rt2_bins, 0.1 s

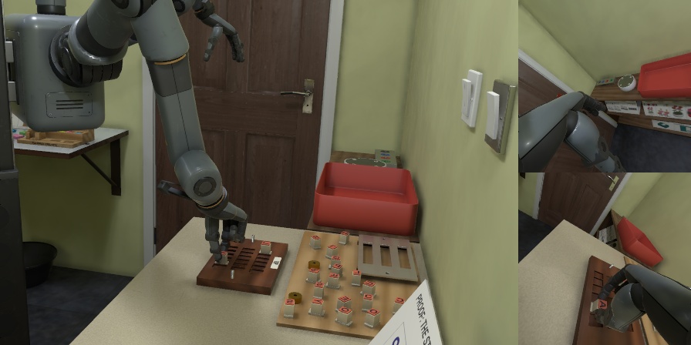R 283 -406 43, 1 0 -100, 91 41 1, 5, tips 16 31 124, 25 61 125, 6 45 64, -14 43 56. L 588 148 414, 0 0 -100, -100 0 0, 96, tips 17 13 122, 29 -106 123, 6 -107 125, -18 -107 121. Camera -250 -1318 506, 54 80 -26, 83 -55 5

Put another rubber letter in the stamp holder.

0 128 128 128 128 128 128 234 128 128 128 128 128 128 128 128 128 128 128 128 128 128 128 128 128 128 0 128 128 128 128 128 128 128 128 128 128 128 128
